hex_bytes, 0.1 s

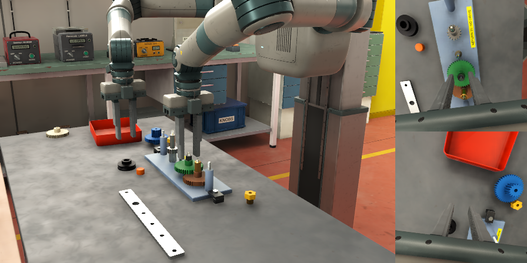R -224 411 1261, 0 100 0, 89 0 46, 36. L -23 411 1091, 0 100 0, 89 0 46, 36. Base. Camera 1286, 0 30 95, 100 0 0

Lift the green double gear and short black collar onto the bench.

800800800800800800B7F805803824800800800B7F800800800
